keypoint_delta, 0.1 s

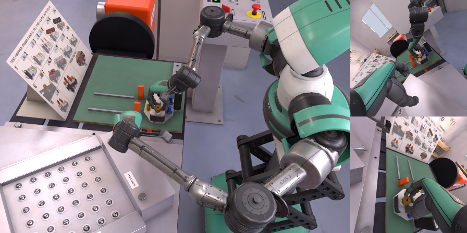R 0 862 853, 0 100 -1, -79 0 61, 18, tips 8 30 123, 24 64 125, 6 63 123, -10 41 57, -22 41 51. L -67 772 638, -1 98 21, 2 21 -98, 67, tips 15 -6 125, 24 -88 126, 6 -88 125, -10 -40 66, -21 -39 59. Base. Camera 951, 5 73 68, 100 -7 0

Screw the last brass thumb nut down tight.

R498500500508500502492500498t501496500i500504500m500505500r500500501l501499501 L500500500500501495500499504t500500500i500500500m500500500r500500500l500500499 B500500500
